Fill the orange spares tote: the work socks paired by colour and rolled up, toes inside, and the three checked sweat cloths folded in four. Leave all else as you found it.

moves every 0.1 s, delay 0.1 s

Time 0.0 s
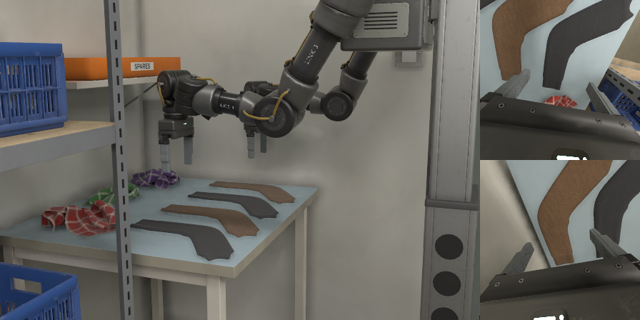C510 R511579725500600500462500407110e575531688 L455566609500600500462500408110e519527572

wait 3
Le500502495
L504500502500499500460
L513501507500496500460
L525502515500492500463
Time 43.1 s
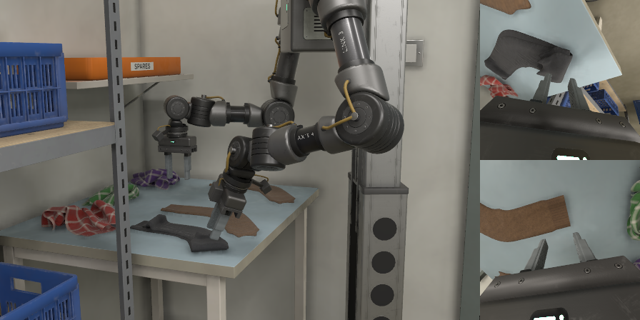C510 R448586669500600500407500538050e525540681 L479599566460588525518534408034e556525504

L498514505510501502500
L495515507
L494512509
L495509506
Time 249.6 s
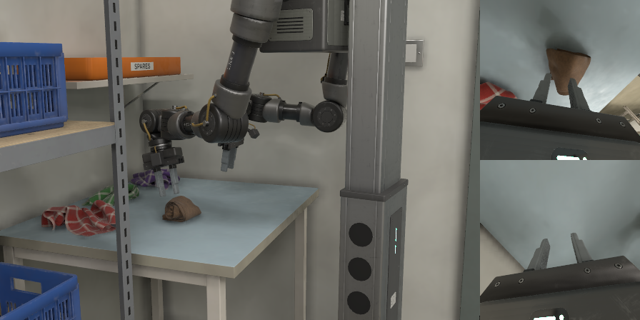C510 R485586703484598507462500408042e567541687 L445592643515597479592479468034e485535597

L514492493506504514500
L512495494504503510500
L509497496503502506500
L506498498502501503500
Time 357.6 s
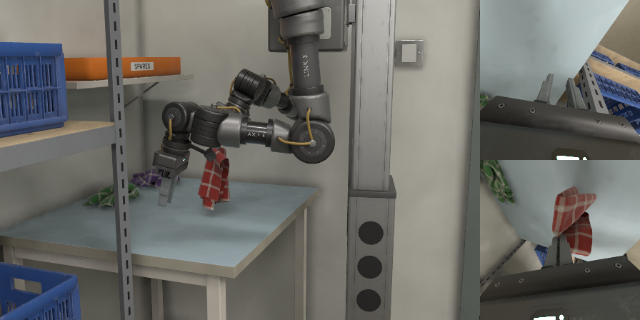C510 R476561647451585484587547483002e549537712 L449582578477597506478500402026e536540560

hold
hold
hold
hold
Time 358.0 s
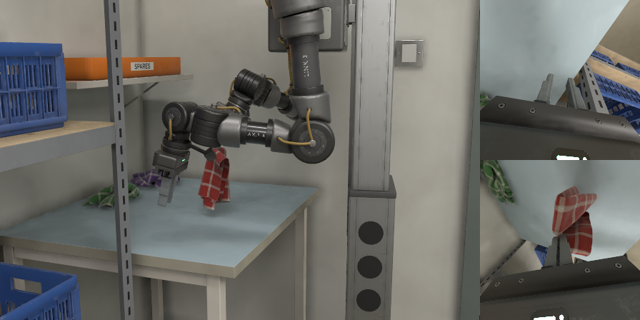C510 R476561647451585484587547483002e549537712 L449582578477597506478500402026e536540560

hold
hold
hold
hold
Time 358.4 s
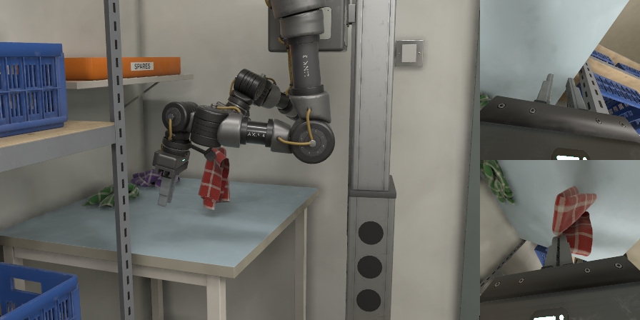C510 R476561647451585484587547483002e549537712 L449582578477597506478500402026e536540560

hold
hold
hold
hold
R497504500
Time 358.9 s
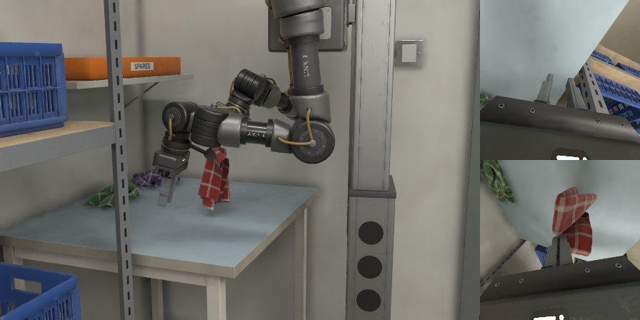C510 R476561647451585484587547483002e549537712 L449582578477597506478500402026e536540560

R492509501499500499500
R487516503499501498500
R484521504499501497500
R480522505500501498500
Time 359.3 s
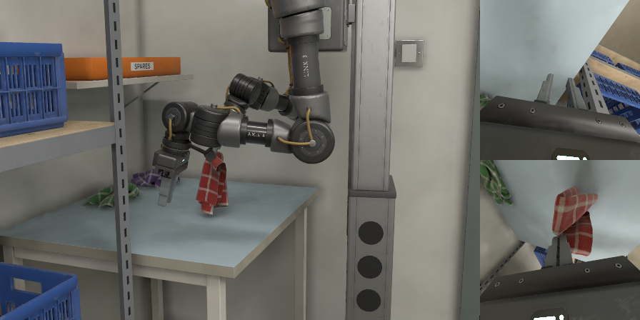C510 R473566648452586484587545481002e550538711 L449582578477597506478500402026e536541560

R480524504500501498500
R479522505500501498500
R480523505
R481522504499500497500
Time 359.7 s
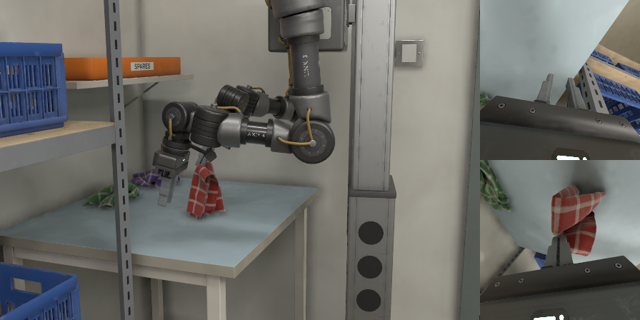C510 R465575650455588484589542481002e545538710 L449582578477597506478500402026e536540560

R480521506
R481522504499500498500
R479522505500500498500
R479522505499500497500
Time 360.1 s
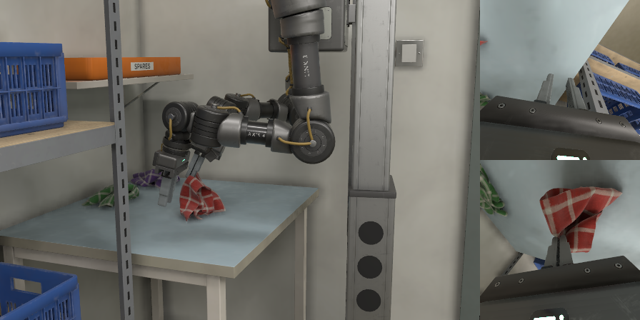C510 R456585652457589483590539480002e539538707 L450582578477597506478500402026e536540560

R480522505
R480521504499500498500
R479521505500500498500
R478521505499500497500
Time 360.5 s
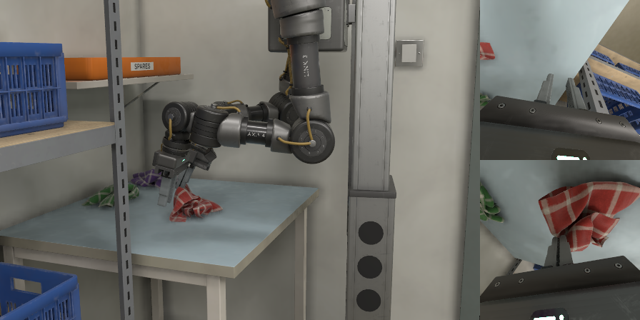C510 R448593653460590483591536480002e532537705 L450582578477597506478500402026e536540560

R479521505499500497500
R479521504499500497500
R480520504500500498500
R483517503500500498500
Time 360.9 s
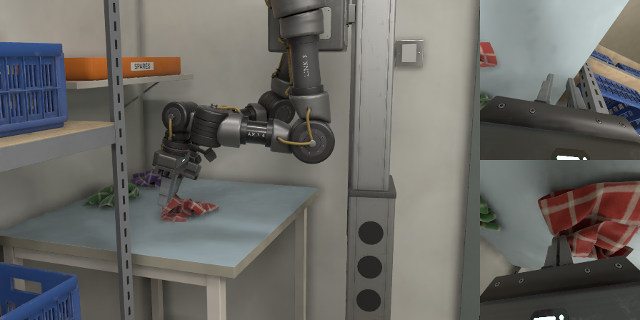C510 R440601655464591481592533480002e526536703 L449582578477597506478500402026e536540560

R488513503500500498500
R492508502
R496504501
R498502501
